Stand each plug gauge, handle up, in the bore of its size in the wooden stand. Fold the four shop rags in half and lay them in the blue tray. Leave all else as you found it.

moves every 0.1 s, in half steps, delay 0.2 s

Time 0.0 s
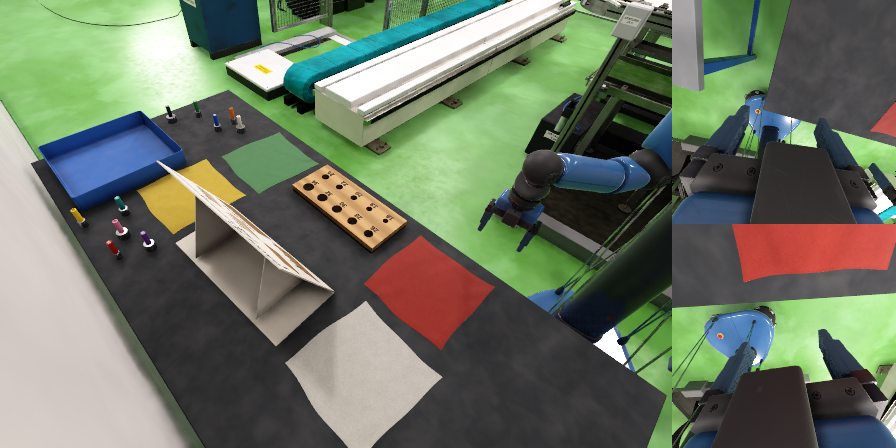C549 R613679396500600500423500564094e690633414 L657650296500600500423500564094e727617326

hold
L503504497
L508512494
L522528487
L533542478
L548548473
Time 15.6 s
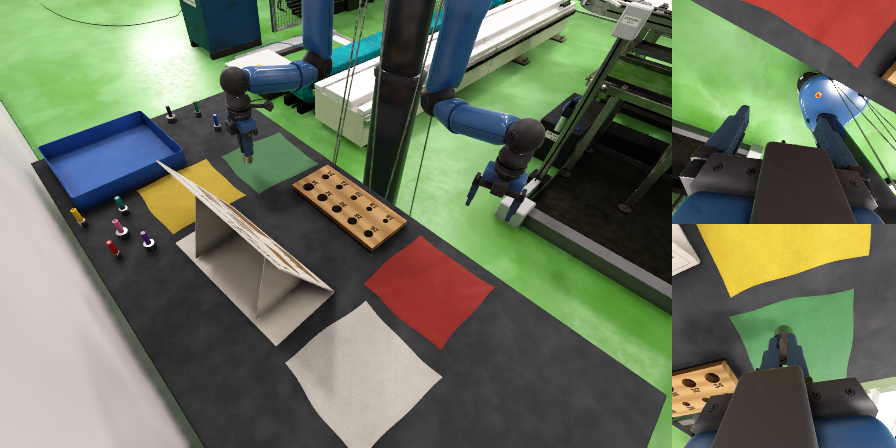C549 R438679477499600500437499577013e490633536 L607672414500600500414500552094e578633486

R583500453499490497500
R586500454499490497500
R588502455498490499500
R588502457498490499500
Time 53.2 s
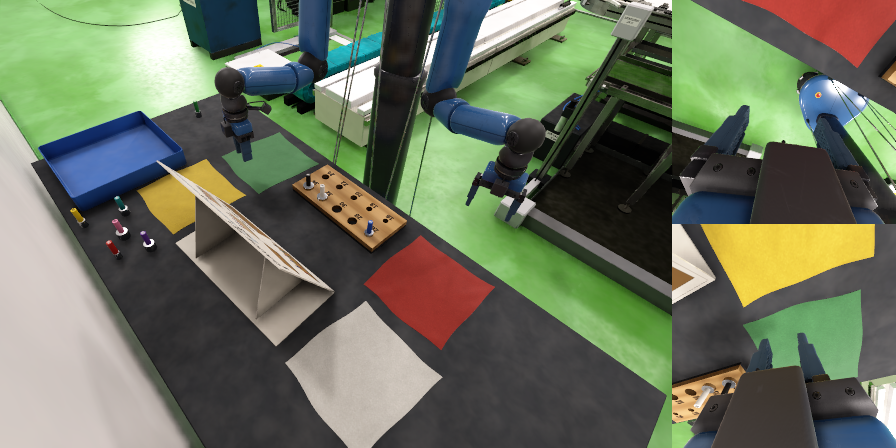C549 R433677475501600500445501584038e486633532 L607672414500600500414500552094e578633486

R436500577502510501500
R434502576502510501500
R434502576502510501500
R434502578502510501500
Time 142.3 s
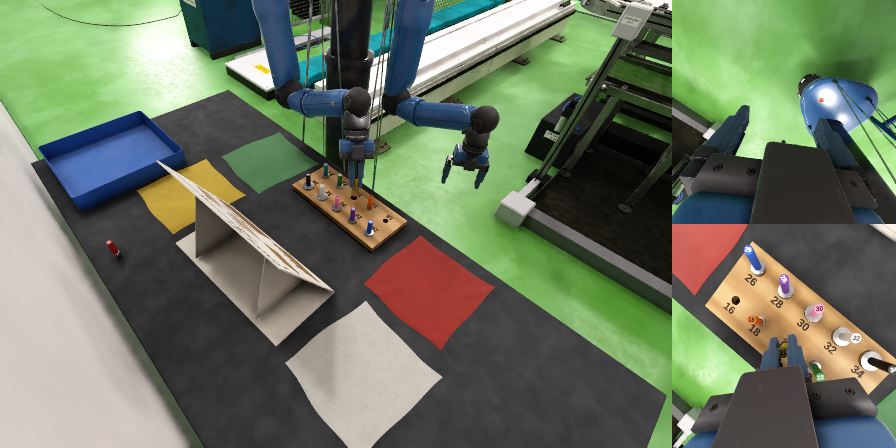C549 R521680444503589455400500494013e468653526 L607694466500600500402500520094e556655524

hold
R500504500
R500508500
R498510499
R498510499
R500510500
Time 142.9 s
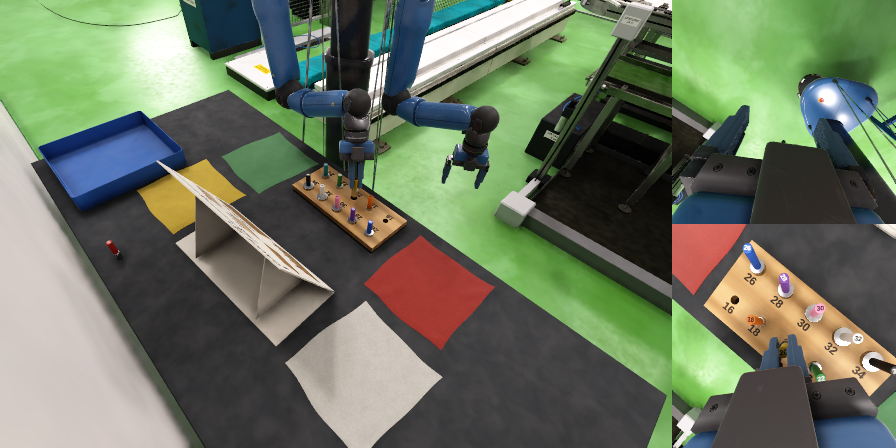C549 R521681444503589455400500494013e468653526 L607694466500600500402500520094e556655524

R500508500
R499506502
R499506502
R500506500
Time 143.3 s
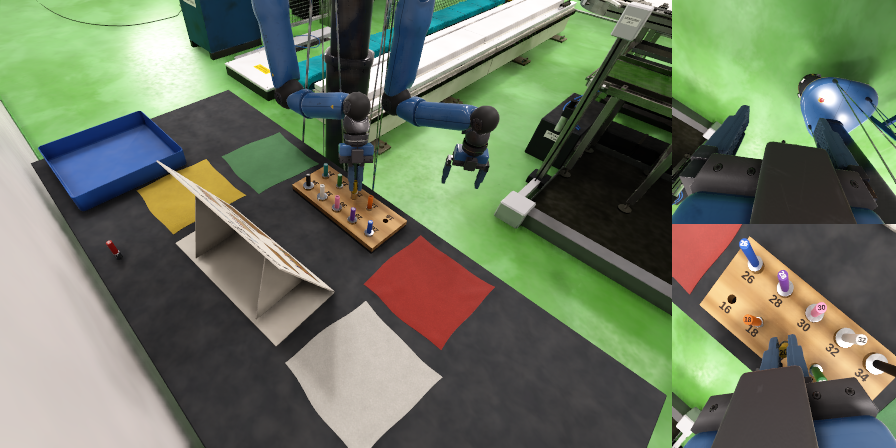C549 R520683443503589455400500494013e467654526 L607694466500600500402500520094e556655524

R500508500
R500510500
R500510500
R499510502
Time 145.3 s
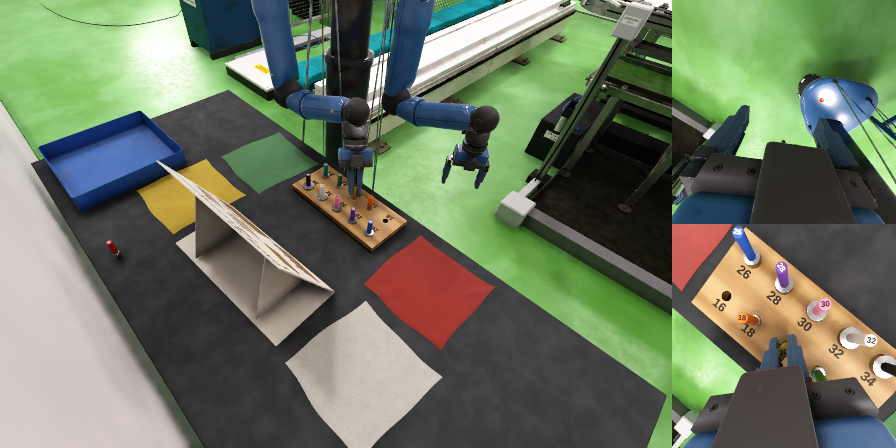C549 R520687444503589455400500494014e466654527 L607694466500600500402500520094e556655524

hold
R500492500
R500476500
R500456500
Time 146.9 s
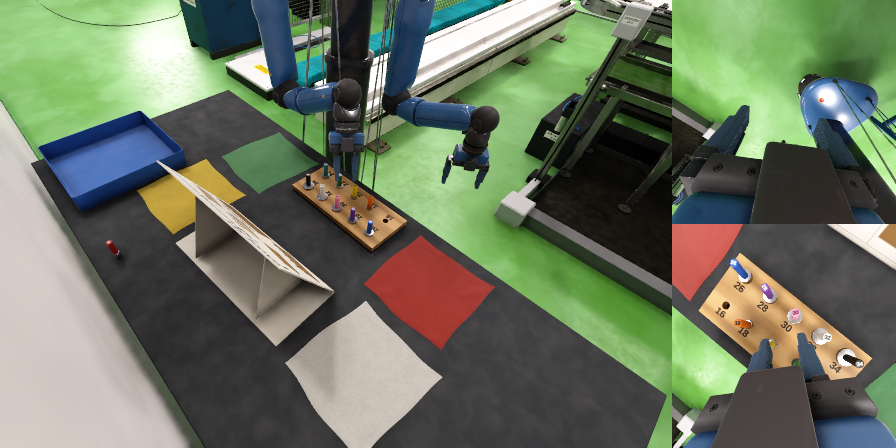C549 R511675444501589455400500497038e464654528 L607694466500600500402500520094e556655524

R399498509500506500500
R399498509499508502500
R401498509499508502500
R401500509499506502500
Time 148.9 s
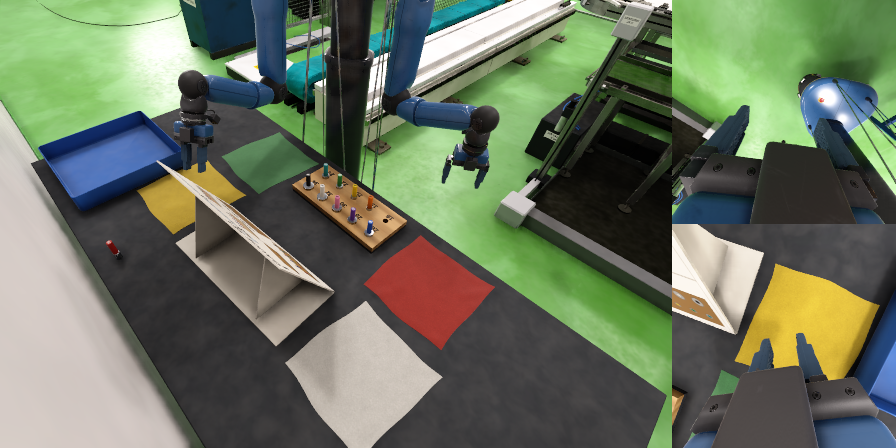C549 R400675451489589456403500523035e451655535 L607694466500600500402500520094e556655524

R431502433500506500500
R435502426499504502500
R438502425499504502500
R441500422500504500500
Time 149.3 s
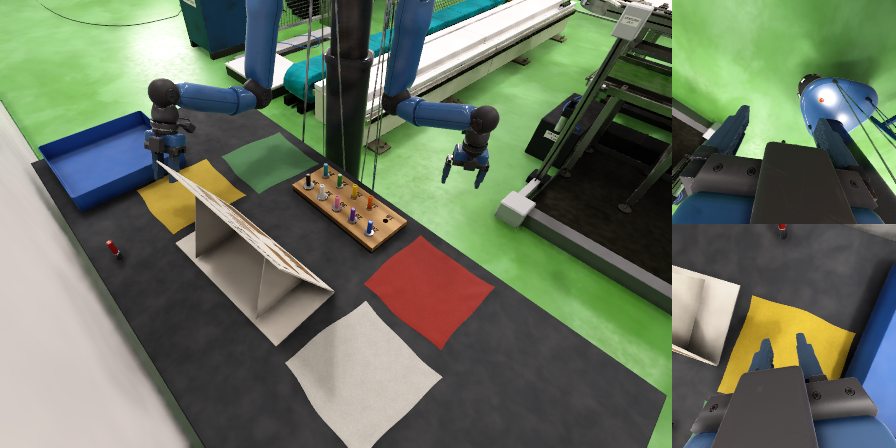C549 R383676439487589456404500528035e439652522 L607694466500600500402500520094e556655524

R447502417500504500500
R459502413499504502500
R468502410
R477500405
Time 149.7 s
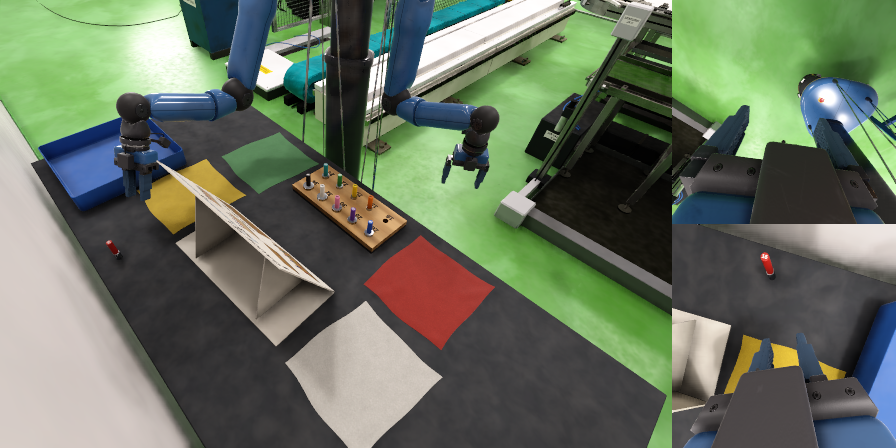C549 R370677422486589457405500530035e427645507 L607694466500600500402500520094e556655524

R483500405
R489500411
R493502425
R496500446
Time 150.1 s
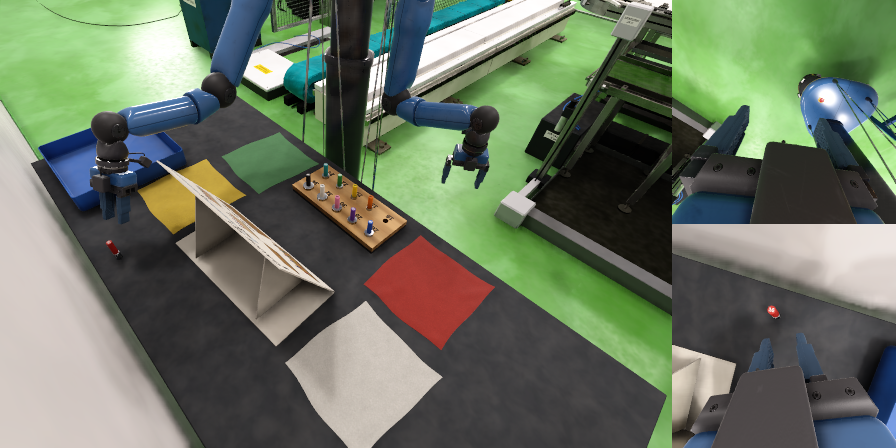C549 R365677404485589457405500531035e419633491 L607694466500600500402500520094e556655524

R499498466
hold
hold
R503500499
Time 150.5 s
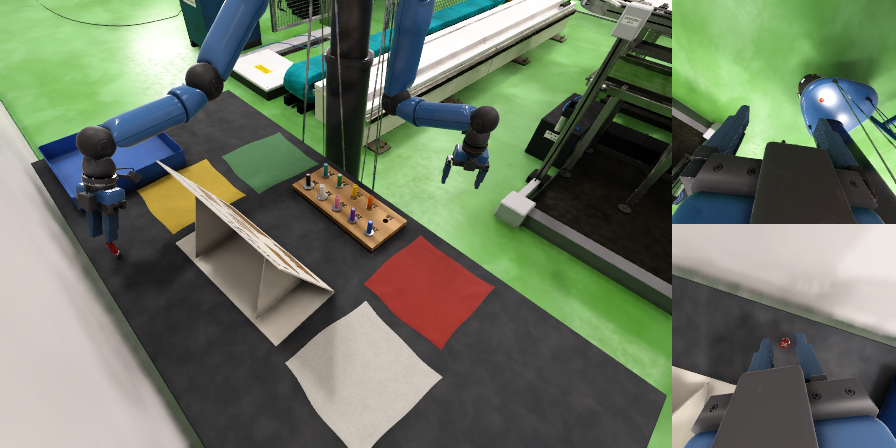C549 R363678389485589457405499531035e416622481 L607694466500600500402500520094e556655524

R501500498
hold
R500500500
R500508500
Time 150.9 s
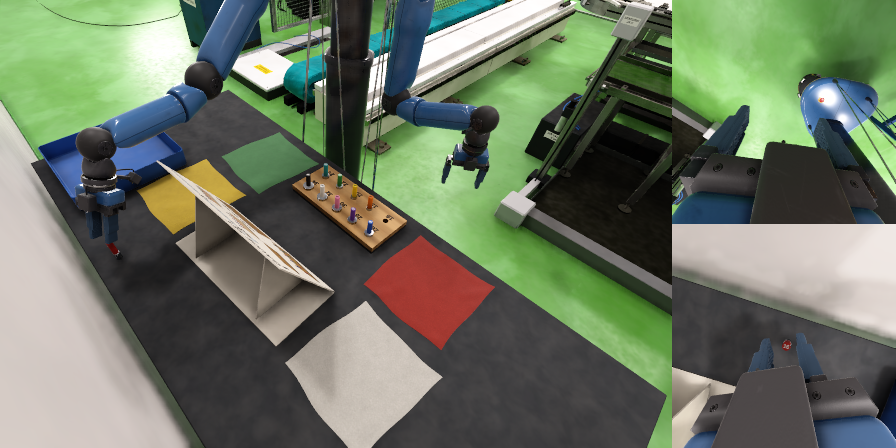C549 R363678388485589457405499531035e416621481 L607694466500600500402500520094e556655524

R500518500
R500526500
R500532500
R500534500
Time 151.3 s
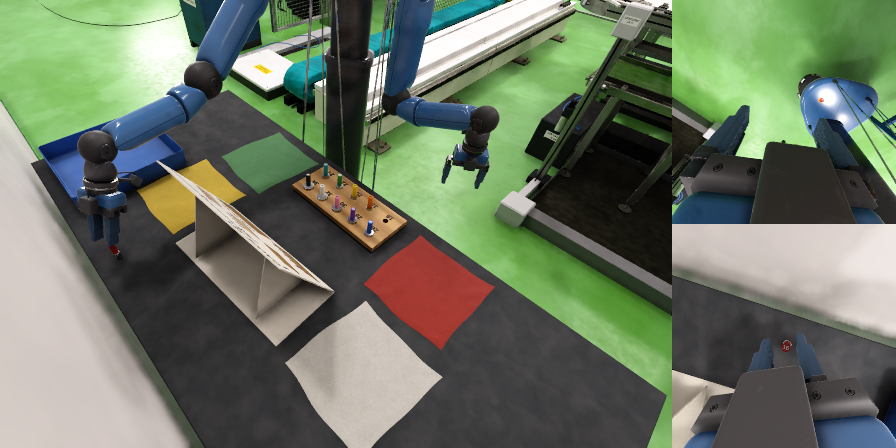C549 R363681388485589457405499531035e415621480 L607694466500600500402500520094e556655524

R502530501
R501524503
R499516502
R500508500
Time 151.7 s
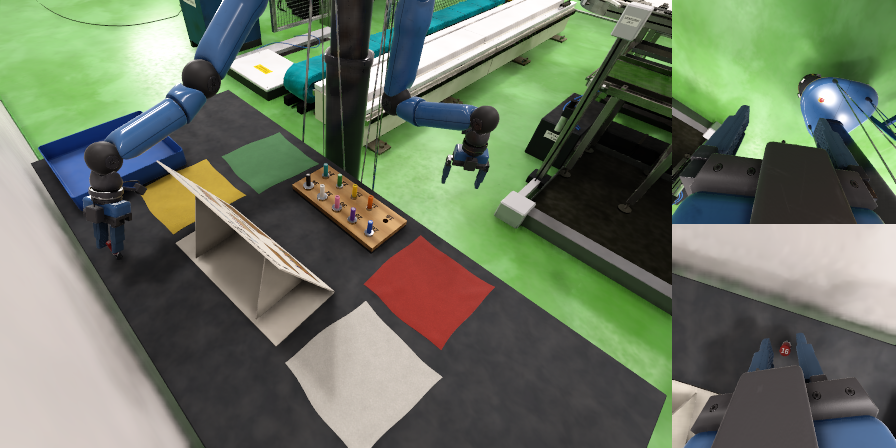C549 R363687388485589457405499531035e415619479 L607694466500600500402500520094e556655524

R500504500
hold
hold
R500498500500500500465
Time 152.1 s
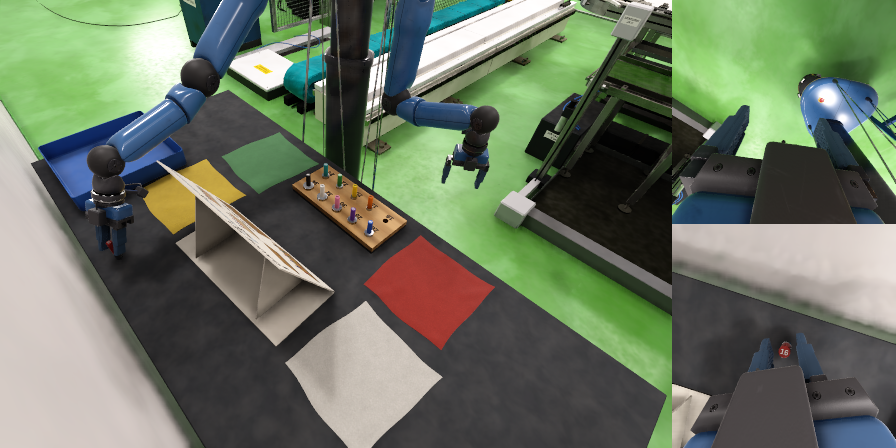C549 R363690388485589457405499531035e414619479 L607694466500600500402500520094e556655524

hold
hold
hold
hold
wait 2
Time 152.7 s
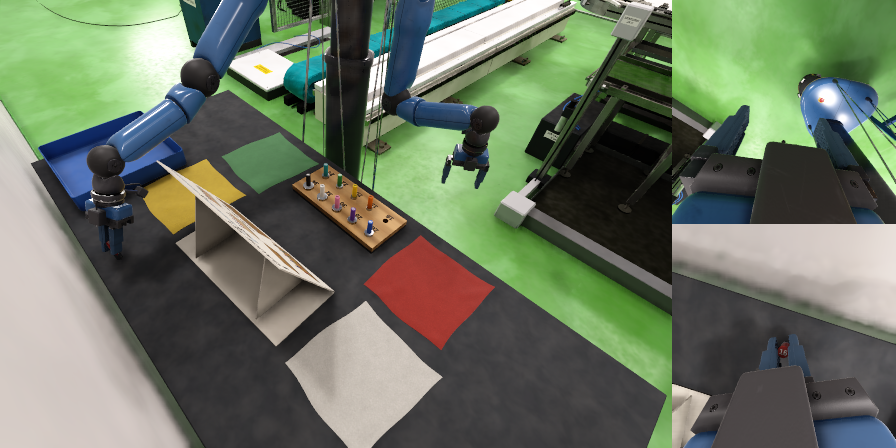C549 R363690388485589457405499531013e414618479 L607694466500600500402500520094e556655524

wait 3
R500492500
R501480503
R501460509
R503450522
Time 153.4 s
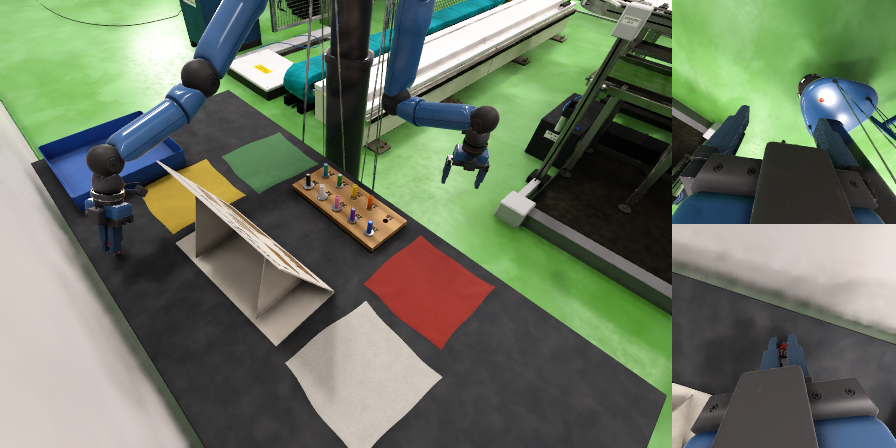C549 R363689388485589457405499531013e415619479 L607694466500600500402500520094e556655524

R505456546
R508470573501498498500
R511482589
R511486593501498498500
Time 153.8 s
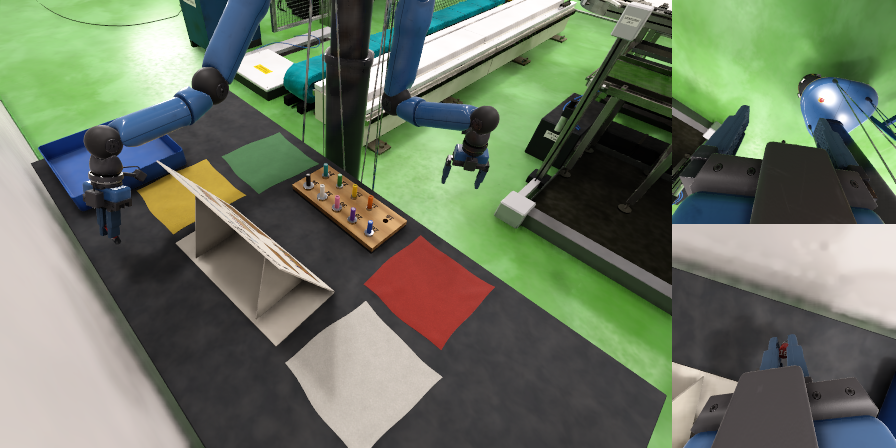C549 R364679396485589457405499531013e418627485 L607694466500600500402500520094e556655524

R518488593500496500500
R526490588500496500500
R541490583501496498500
R556490575501496498500
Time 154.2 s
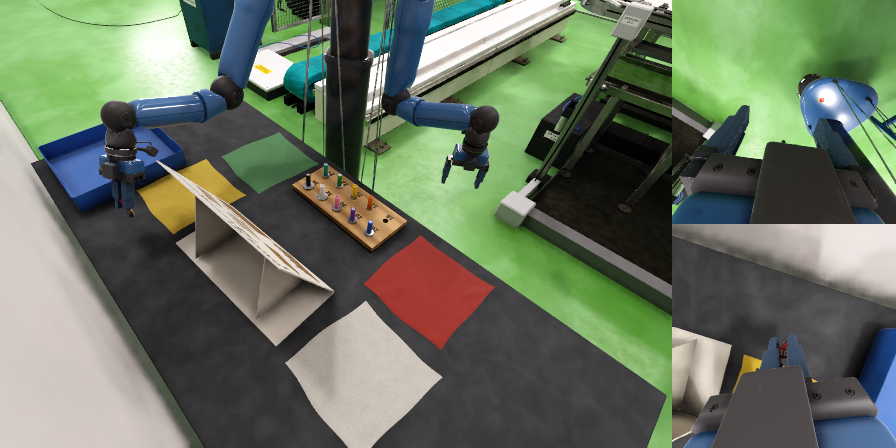C549 R367676416487589456404500529013e423640501 L607694466500600500402500520094e556655524

R564490572500496500500
R566490570500496500500
R567490569501496498500
R567492569501496498500
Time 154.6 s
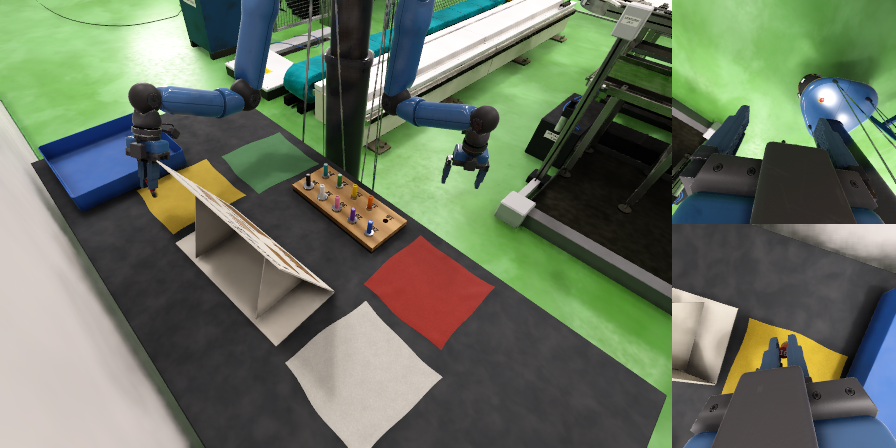C549 R379674433488589456403500526013e433649515 L607694466500600500402500520094e556655524

R571492564501494498500
R574490554500494500500
R580492533500494500500
R587494512501494498500
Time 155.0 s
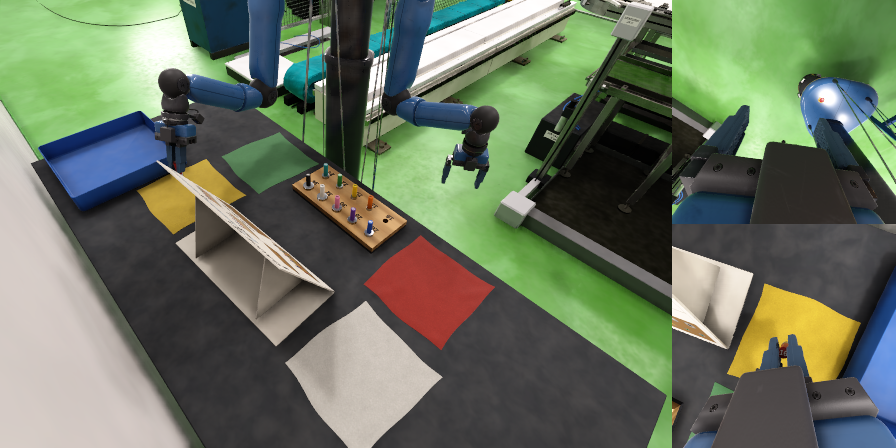C549 R395671448490589455403500523013e445654528 L607694466500600500402500520094e556655524

R593496495501494498500
R596496488500494500500
R596494486500494500500
R596494486501492498500
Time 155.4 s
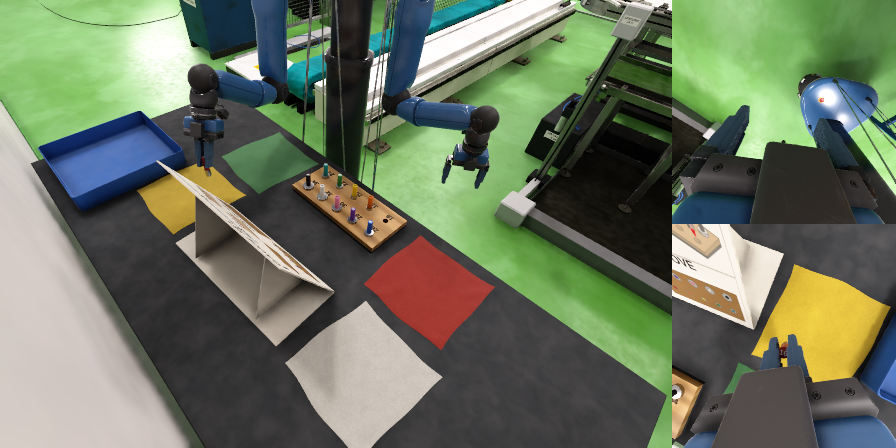C549 R414670450491589455402500519013e453655537 L607694466500600500402500520094e556655524

R596496486501492498500
R596494486498494499500
R596494486498494499500
R596494486501494498500
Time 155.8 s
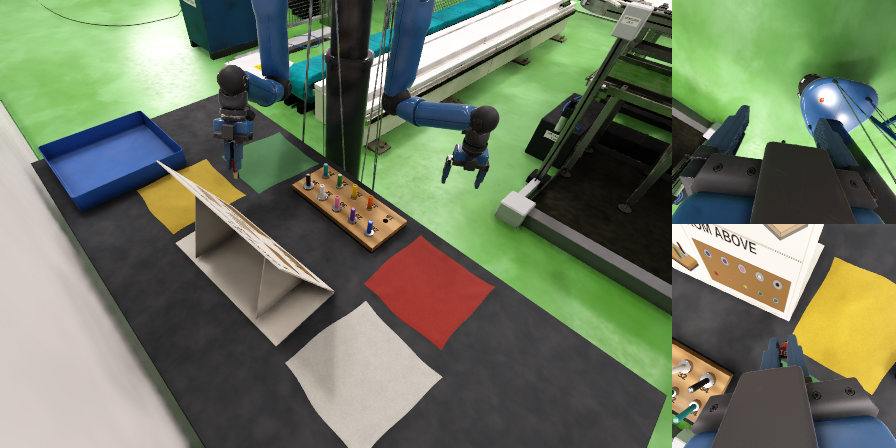C549 R436669447493589455401500514013e455656541 L607694466500600500402500520094e556655524

R597494484501494498500
R596496481501492498500
R595498479
R594498476501494498500
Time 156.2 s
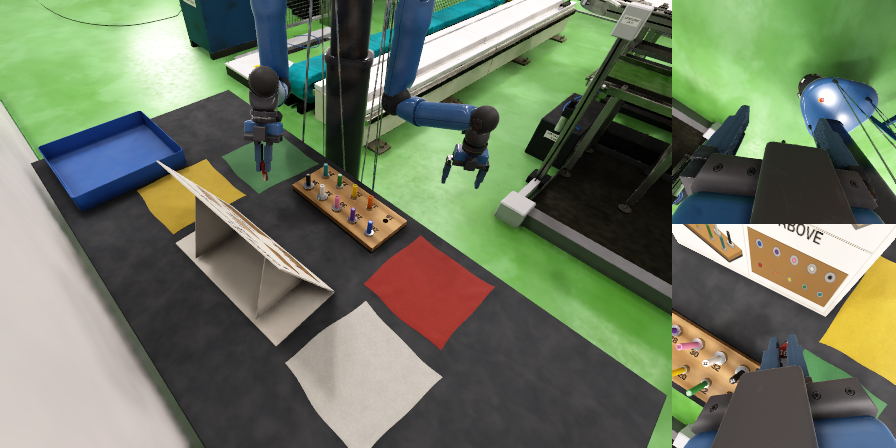C549 R457668444495589455400500510013e455656540 L607694466500600500402500520094e556655524

R594500474498494499500
R595500472498494499500
R593498472501494498500
R593498472501494498500
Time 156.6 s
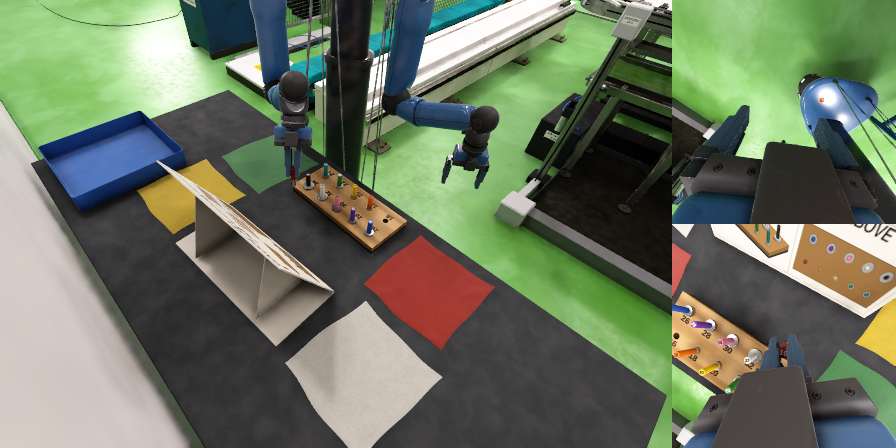C549 R476668439497589455400500506013e457655532 L607694466500600500402500520094e556655524

R593500472
R593500472500496500500
R592498474500494500500
R594498474501494498500
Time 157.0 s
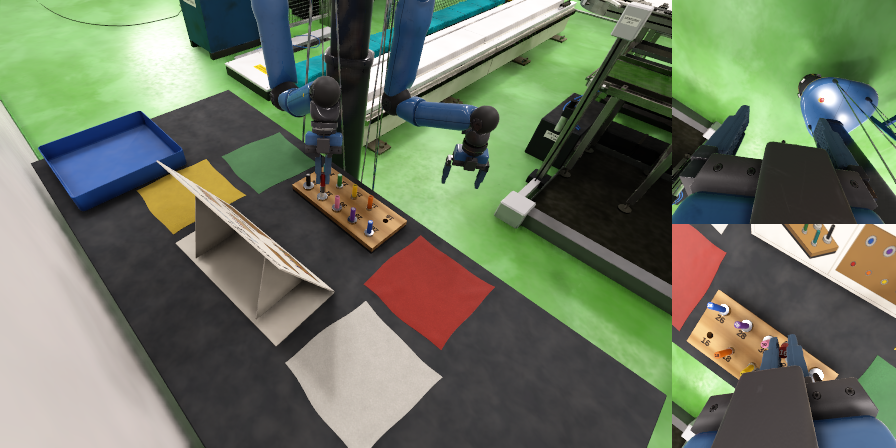C549 R499668432499589455400500503013e464653522 L607694466500600500402500520094e556655524

R594498474501494498500
R592498474498494499500
R590498473498496499500
R585500475501496498500
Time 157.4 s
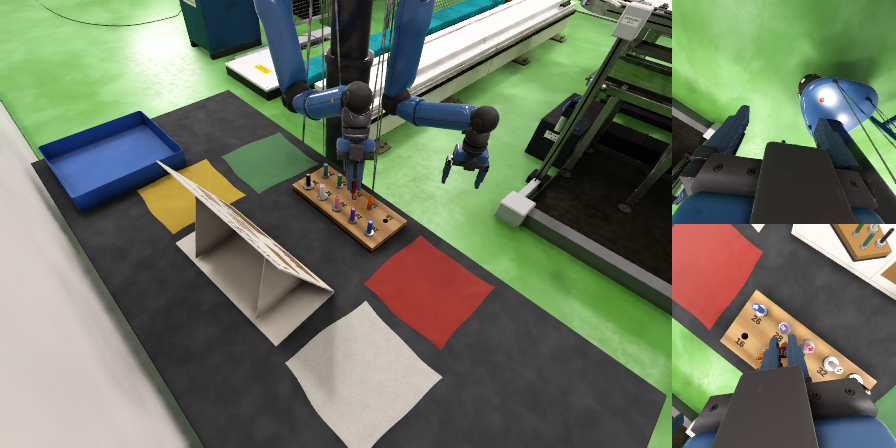C549 R520668427501589455400500498013e475649512 L607694466500600500402500520094e556655524

R573498479501496498500
R559498483498496499500
R540498489
R522498493500498500500
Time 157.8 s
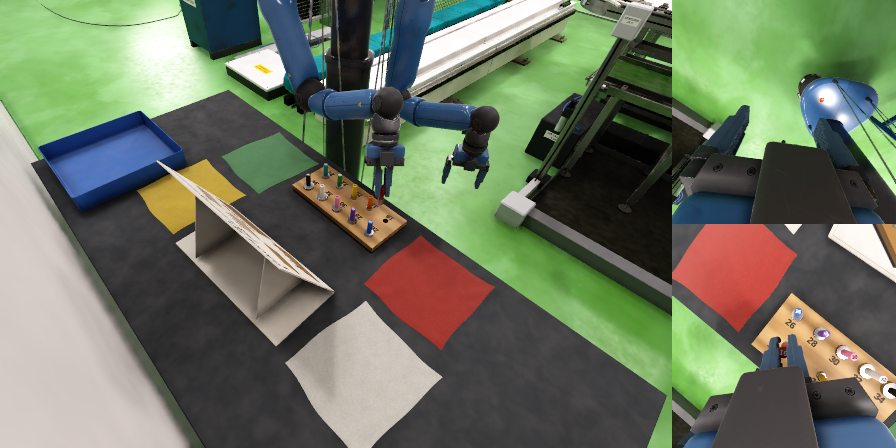C549 R538668421502589455400500496013e486643505 L607694466500600500402500520094e556655524

R510498497
hold
hold
hold
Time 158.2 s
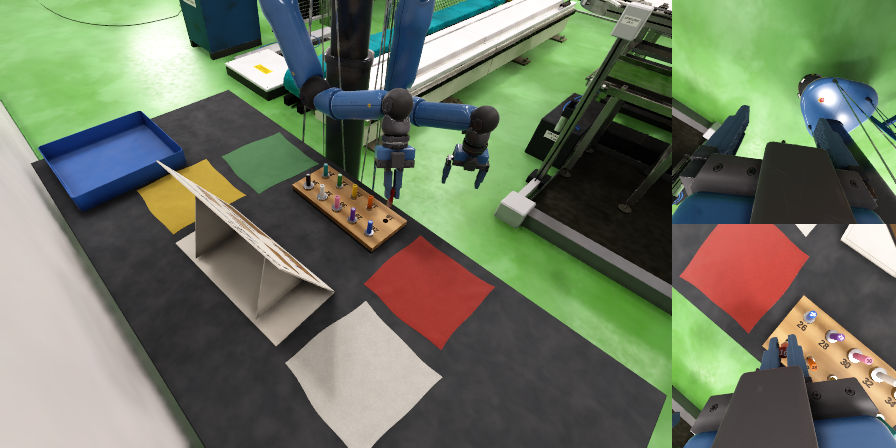C549 R543667420502589455400500494013e490640503 L607694466500600500402500520094e556655524

hold
R498528499
R498554499
R499556502
R499542502
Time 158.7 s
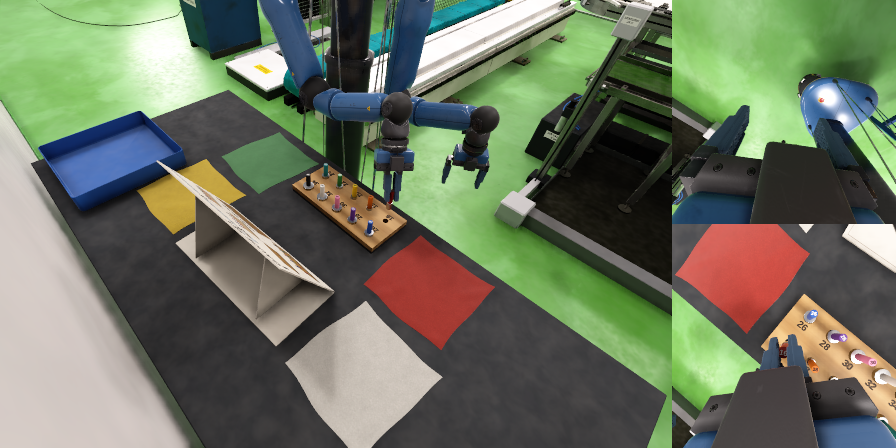C549 R543672420502589455400500495013e489640503 L607694466500600500402500520094e556655524

R499524502
R500506500
hold
hold
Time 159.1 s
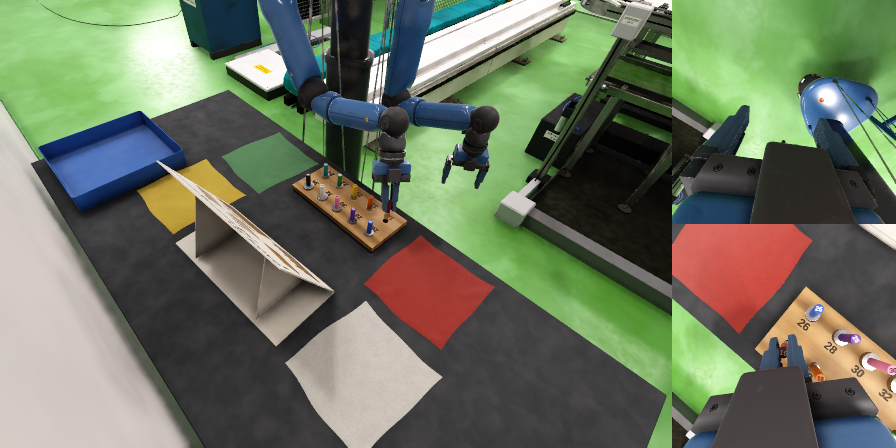C549 R543680420502589455400500494013e488642505 L607694466500600500402500520094e556655524

hold
hold
R500498500
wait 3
R500504500
R497508501
R497510501
R500510500
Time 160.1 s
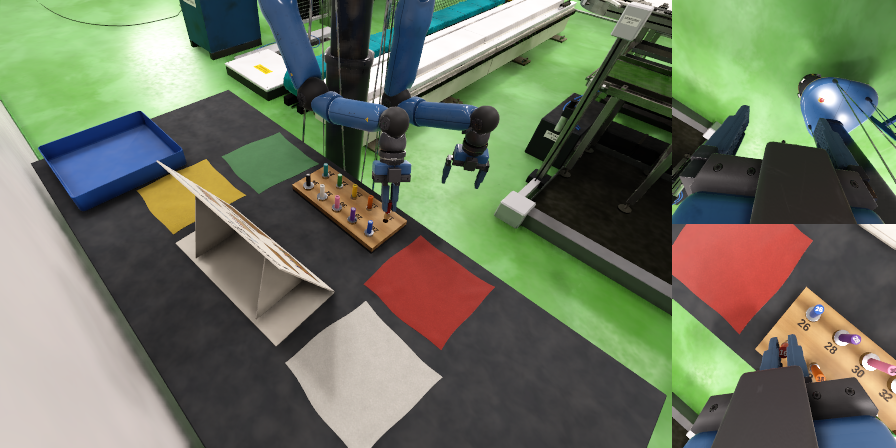C549 R543680420502589455400500494013e488641504 L607694466500600500402500520094e556655524

R500508500
R500506500
R500506500
R499504502
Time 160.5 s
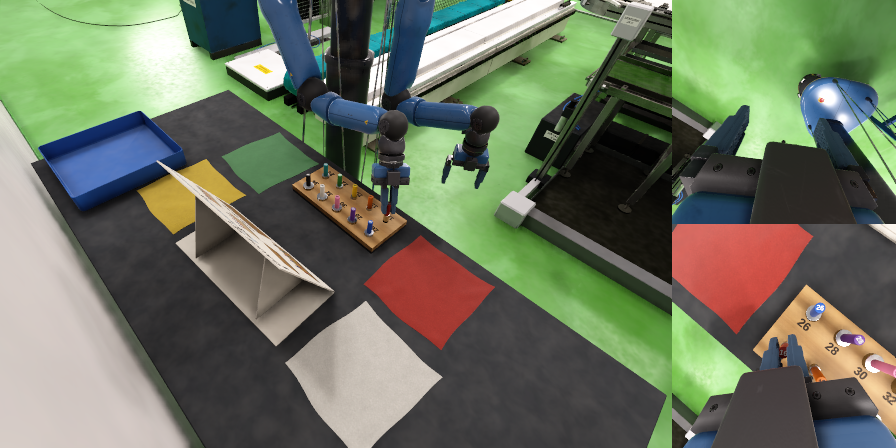C549 R542682420502589455400500494013e487642505 L607694466500600500402500520094e556655524

R499504502
R500506500
R500508500
R500510500
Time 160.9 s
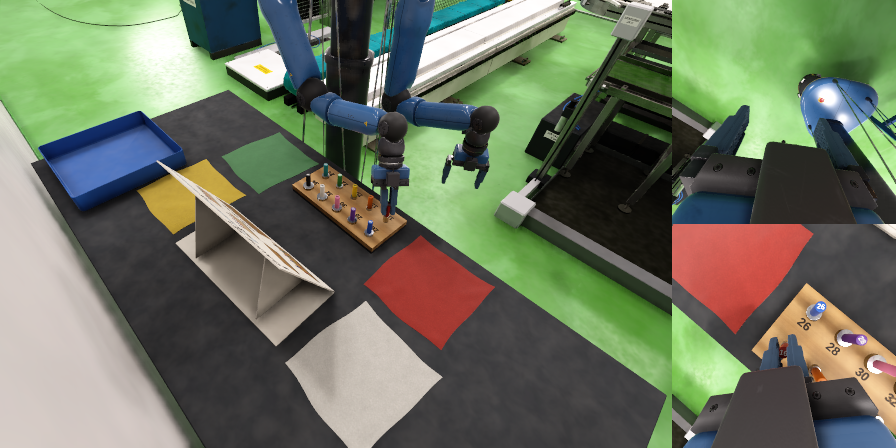C549 R542683420502589455400500494013e487642505 L607694466500600500402500520094e556655524

R500512500
R500510500
R499508502
R499506502
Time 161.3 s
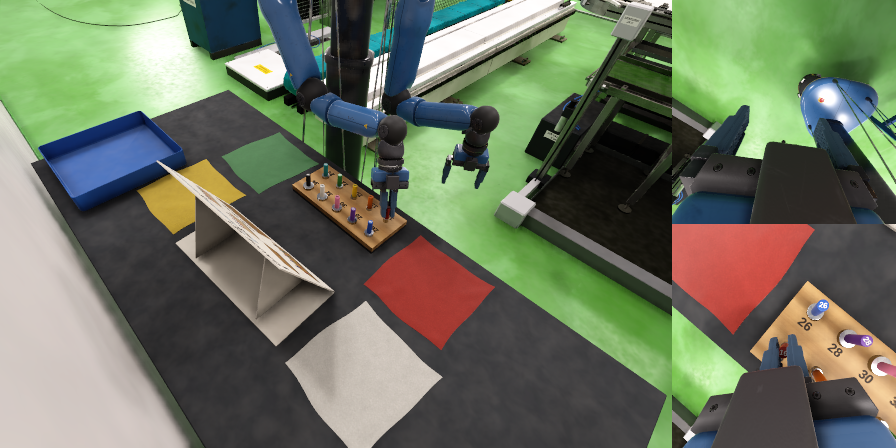C549 R542686420502589455400500494013e487642505 L607694466500600500402500520094e556655524

R500506500
R500506500
R500500500
hold
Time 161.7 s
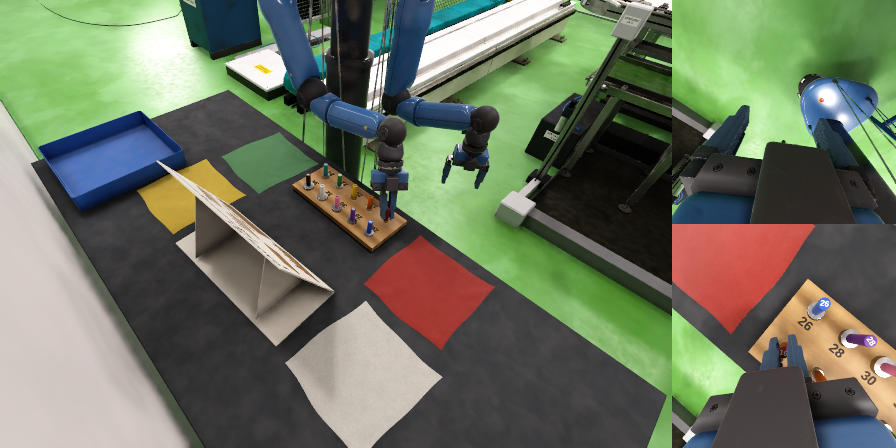C549 R542687420502589455400500494013e487642505 L607694466500600500402500520094e556655524

hold
hold
hold
hold
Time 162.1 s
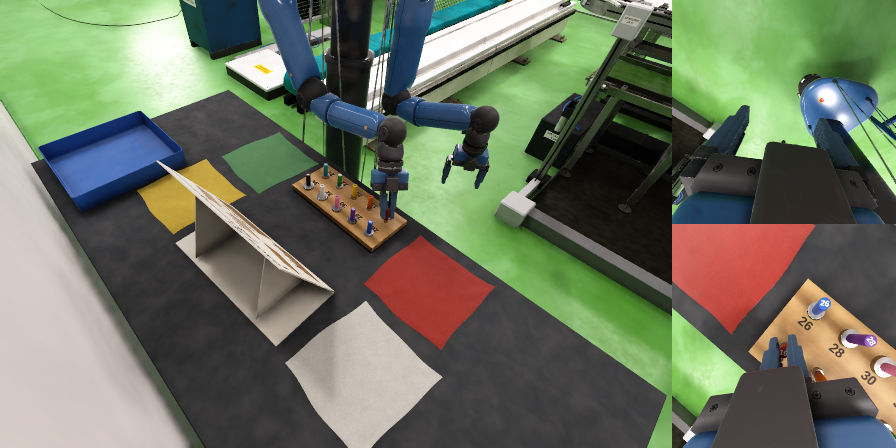C549 R542687420502589455400500494013e487642505 L607694466500600500402500520094e556655524

R500500500500500500525
hold
hold
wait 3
R500490500
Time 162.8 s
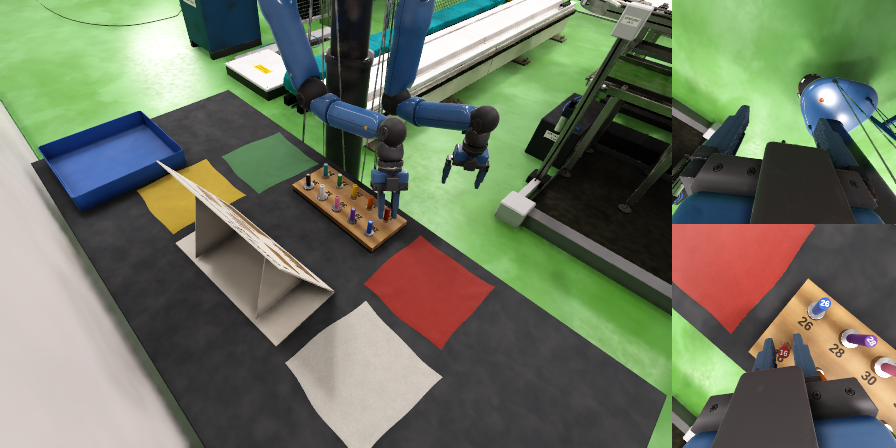C549 R542687420502589455400500494034e487642505 L607694466500600500402500520094e556655524

R500472500
R500452500
R500430500
R500430500
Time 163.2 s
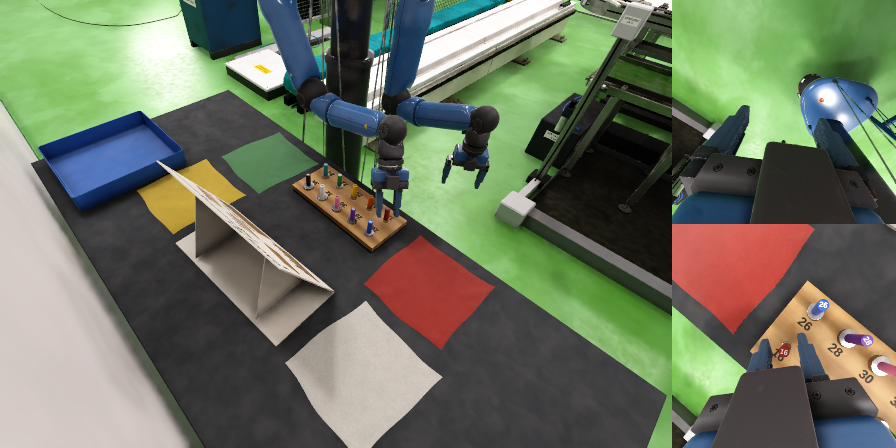C549 R542685420502589455400500494038e487642505 L607694466500600500402500520094e556655524

R500460500
hold
hold
hold
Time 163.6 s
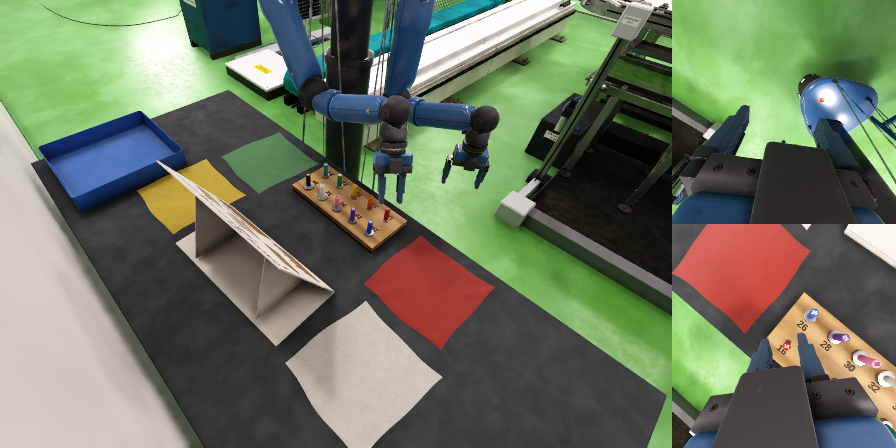C549 R542672420503589455400500494038e488641504 L607694466500600500402500520094e556655524

hold
B499500498
B495500491
B489499479
B482499467
B475499457
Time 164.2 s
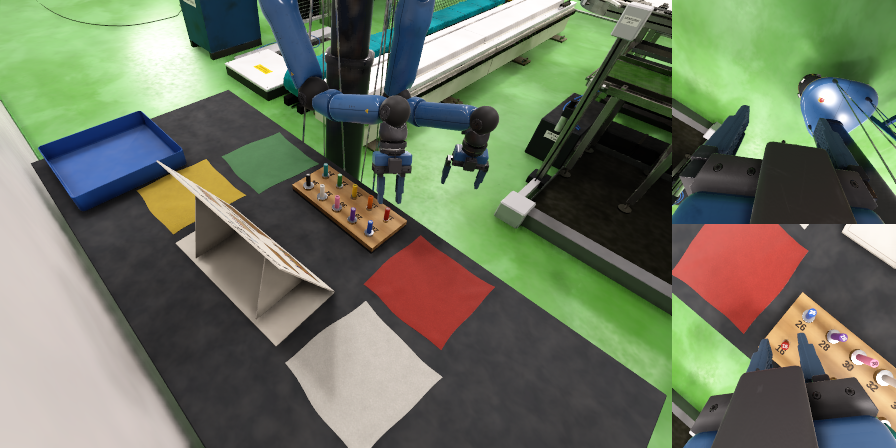C549 R542672420502589455400500495038e488641505 L606694465500600500402500521094e556655524

B470500447
B466500438
B462500432
B460500428
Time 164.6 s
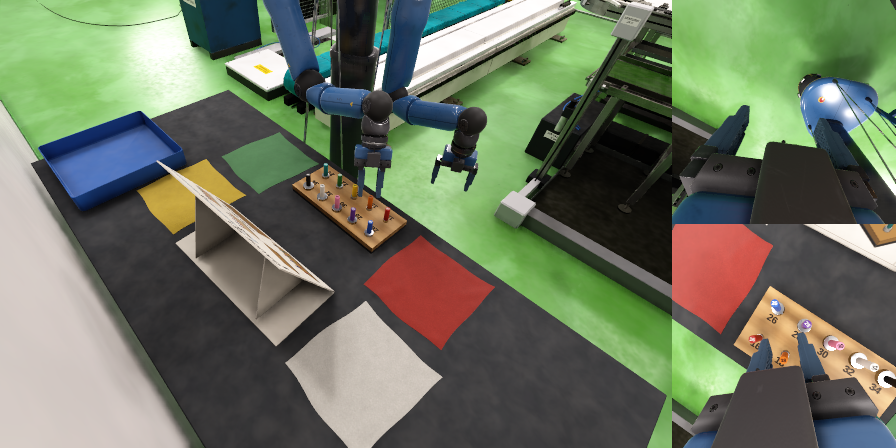C549 R526672428496589455400500509038e485641518 L596694464500600500406500534094e554655529

B459500425
B459500424
B460500427
B462500431
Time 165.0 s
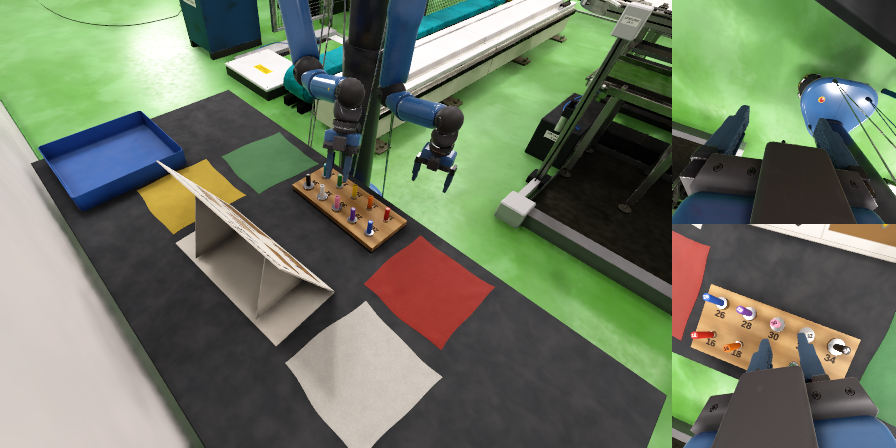C549 R503672445486589457405500530038e483641542 L580694464500600500416500554094e553655537

B465500436
B469500444
B474499453
B480499463
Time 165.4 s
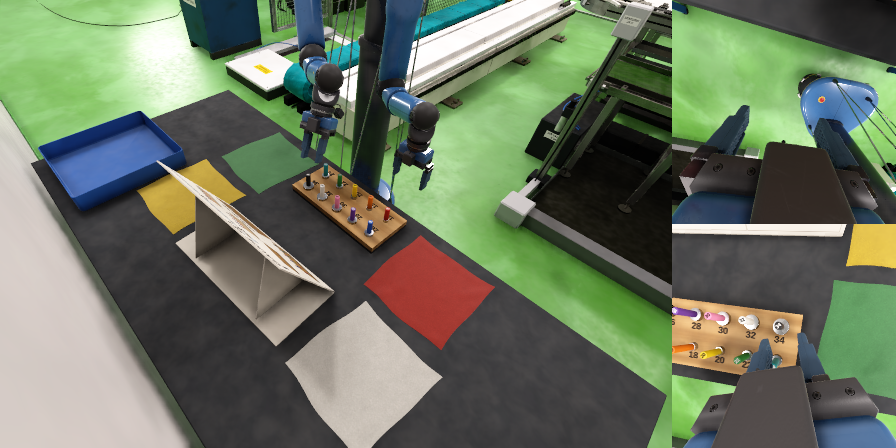C549 R485672466477589461413500550038e486641565 L564694469500600500429500570094e553655545

B487499475
B493500488
hold
hold
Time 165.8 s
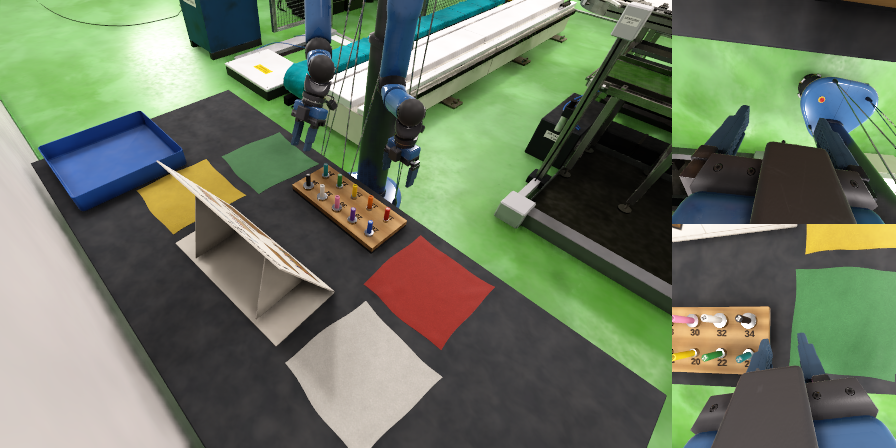C549 R478672479473589464420500560038e490641577 L556694472500600500438500578094e554655549

hold
hold
hold
R495500507500496500500 L494494498499498502500
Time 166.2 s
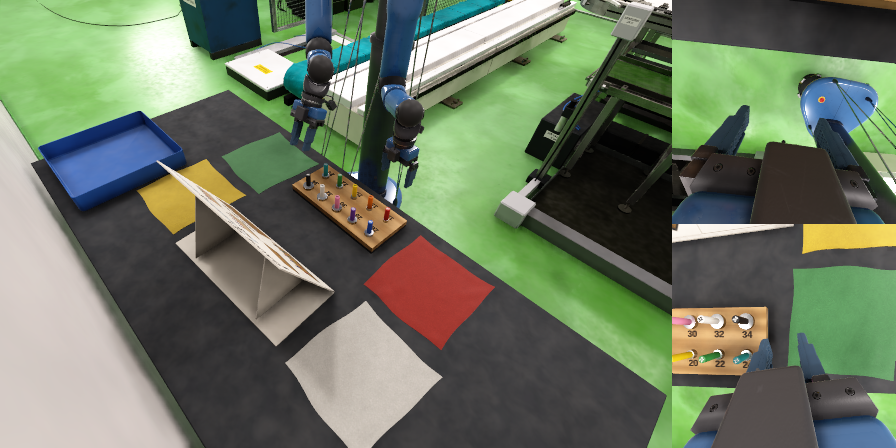C549 R477672478473589464420500560038e490641577 L556694472500600500438500579094e554655549

R485502512502492501503 L486488493496494505496
R471506521506486500500 L474478484494488511500
R459510532509480499505 L461468478491484514491
R449512541511474500500 L451458472489482517500
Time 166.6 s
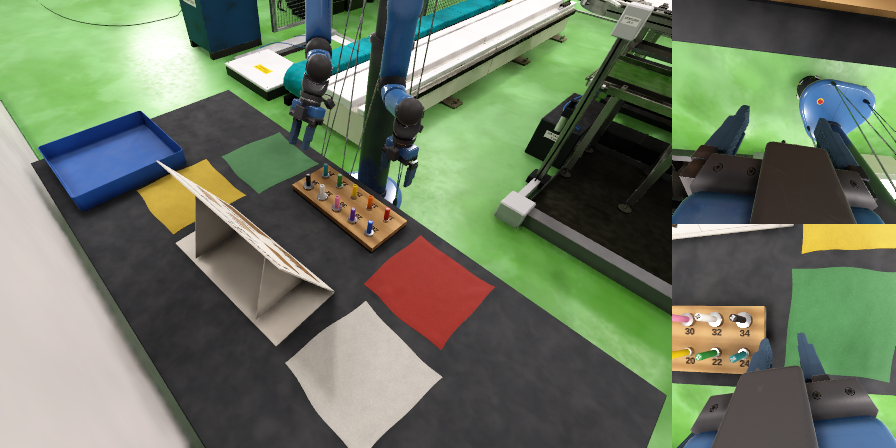C549 R476672480473589464418499558038e489641578 L555693471498600499436500577094e555655549

R443512546513470500503 L447454470489478519496
R441512547513470500500 L446452468489476519500
R443512547513470500503 L446454468488476521496
R445512546510470501500 L442456471489478519500
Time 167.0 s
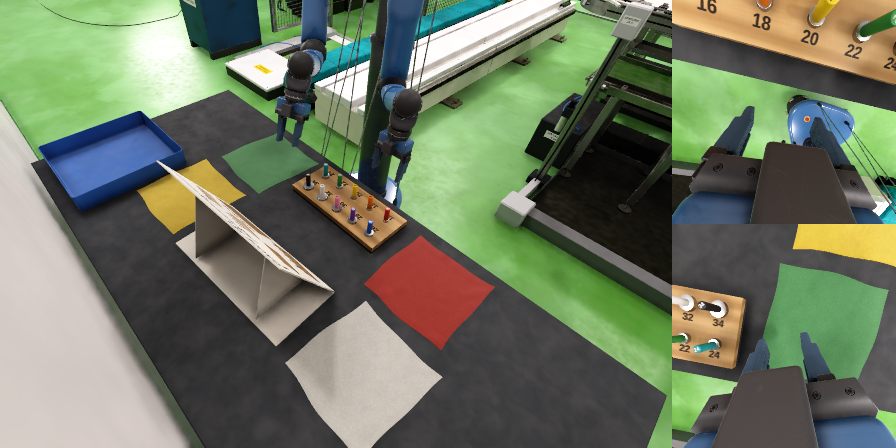C549 R467675487479592466410496543046e484645584 L546686466488599492428497569081e555655546

R448512543510472501500 L443460475489476517497
R454512539513472500500 L440466485495474515500
R461508533511474500503 L436476496500474513497
R467506526508476501500 L432486505502472511500
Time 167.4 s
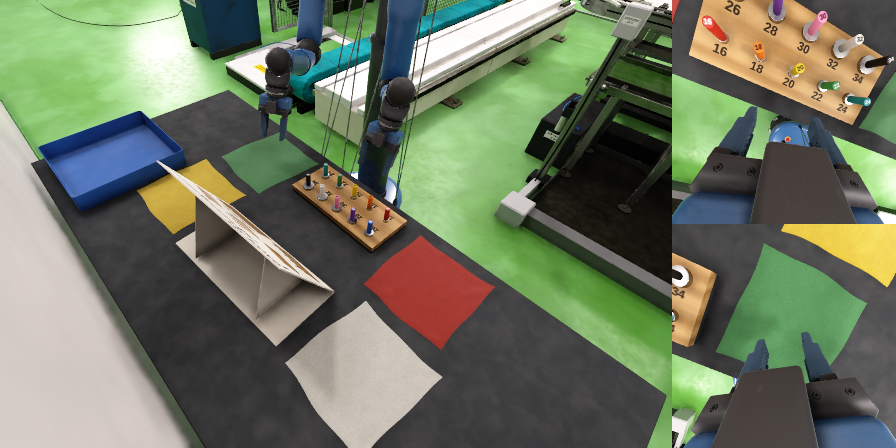C549 R453678498487595471402493518049e479647590 L532675459476595478416491553074e555656542

R475506523510478501500 L431492514506470508500
R481506519510478501500 L429496521509470505500
R481506517508478501504 L426498522511470506495
R481506519509478499500 L426500522511470506500
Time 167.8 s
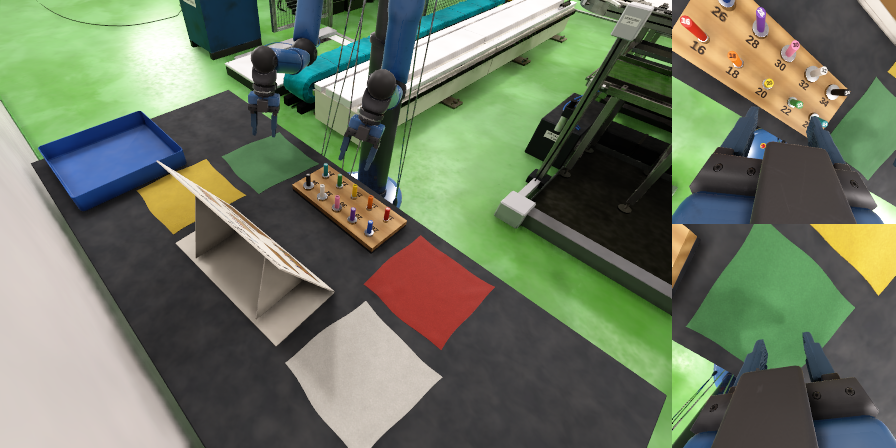C549 R446680505492597476400492498052e475647591 L517671459474593474407483533071e554655541

R481504519509480499500 L426500522511470506500
R483504517508480501500 L425500524513470507500
R481506517508478501503 L425500524513468507496
R483506517508478501500 L428502523511468504500
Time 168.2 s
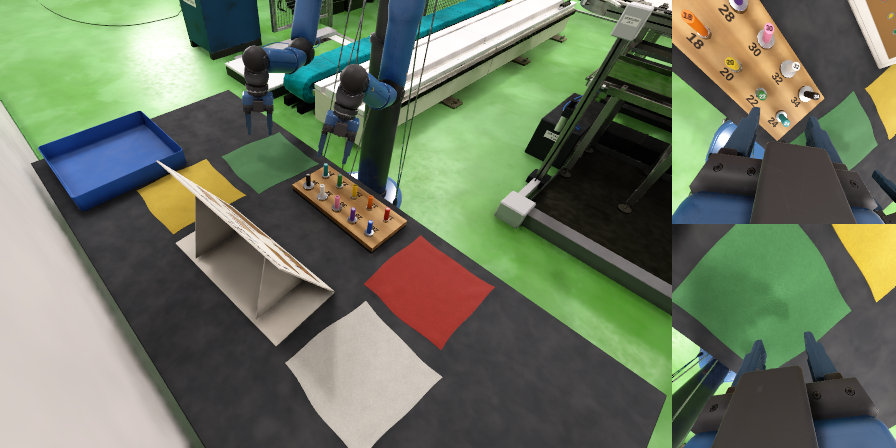C549 R441681509496598482402493481056e473646590 L500671464477594476403478509066e551655537

R483506517508480501500 L432504523511470504500
R485506514508480501500 L437508522512470502500
R488506509508480501500 L443514522513470500500
R494506504508480501500 L452522521513472498500
